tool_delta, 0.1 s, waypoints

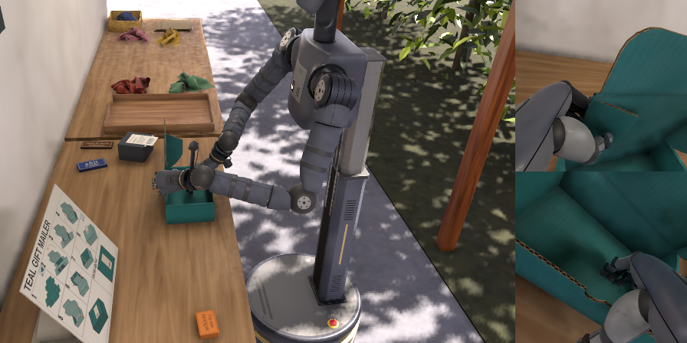R -146 1040 1512, 8 99 7, -98 9 -19, 91, tips 15 -6 124, 21 100 125, 4 100 125, -13 99 122, -27 98 106. L -261 898 1374, -16 57 80, 98 1 19, 4, tips 15 -38 123, 20 -56 125, 4 -57 124, -12 -61 120, -28 -58 110. Base. Camera 1062, 3 53 85, 100 -5 0

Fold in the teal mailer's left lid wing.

R499500510505500499504t500499501i500499500m502509500r500499500l500502499 L498498502501500498499t500501500i501500500m500499500r500499500l500499500 B500500500
